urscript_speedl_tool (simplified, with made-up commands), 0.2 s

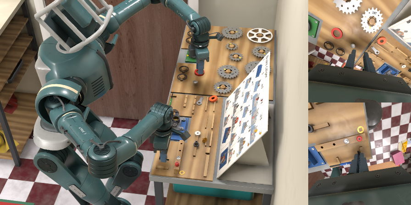R -35 1373 1229, -1 100 -6, -18 -6 -98, 5. L 121 1315 1656, -1 100 0, 16 0 -99, 24. Base. Camera 1428, -3 67 74, 100 5 0

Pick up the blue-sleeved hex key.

right: speedl(in_tool([0.050, -0.078, -0.078, -0.72, 0.01, 0.00]), a=5)
right: rq_move(240)
left: speedl(in_tool([0.000, 0.000, 0.000, 0.00, 0.00, 0.00]), a=5)
left: rq_move(200)
set_base([0.000, 0.000, 0.00])
